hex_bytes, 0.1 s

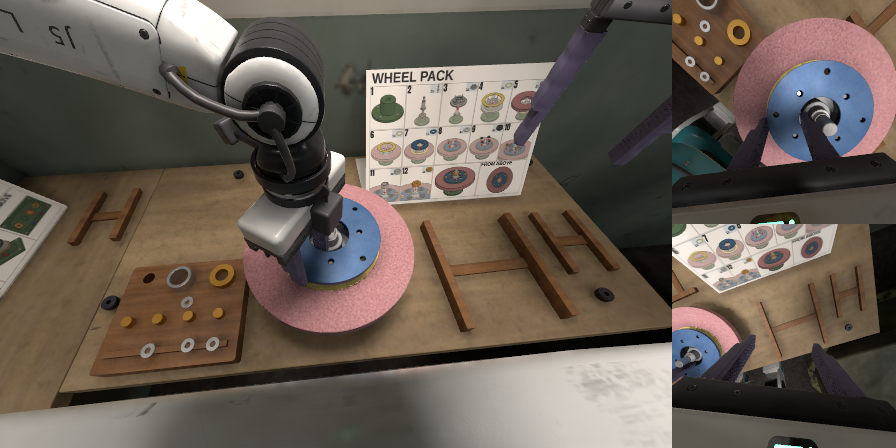R 290 180 255, 0 100 0, 93 0 -36, 96. L -40 335 173, 0 100 1, 47 -1 88, 55. Base. Head -5 54. Camera 481, 0 81 59, 100 0 0

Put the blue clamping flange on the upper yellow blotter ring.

8008008008008008003F77FE7F7806800800800A68800800800800800
